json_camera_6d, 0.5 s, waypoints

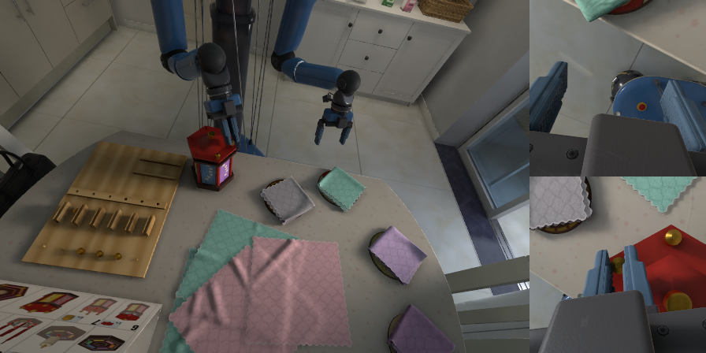R -99 -113 755, 19 88 43, -82 38 -42, 15. L 251 -138 963, -10 76 64, -98 4 -21, 94. Base. Camera 768, 15 -57 -81
{"right": {"position": [-0.099, -0.113, 0.755], "rotation": [0.538, 0.273, -0.797, -0.822, 0.382, -0.423], "gripper": 0.015}, "left": {"position": [0.251, -0.138, 0.963], "rotation": [0.190, 0.645, -0.740, -0.976, 0.044, -0.213], "gripper": 0.094}, "base": [0.000, 0.000, 0.000]}

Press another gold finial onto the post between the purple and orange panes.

{"right": {"position": [-0.099, -0.111, 0.760], "rotation": [0.538, 0.272, -0.797, -0.821, 0.382, -0.424], "gripper": 0.000}, "left": {"position": [0.251, -0.138, 0.963], "rotation": [0.190, 0.645, -0.740, -0.976, 0.044, -0.213], "gripper": 0.094}, "base": [0.000, 0.000, 0.000]}
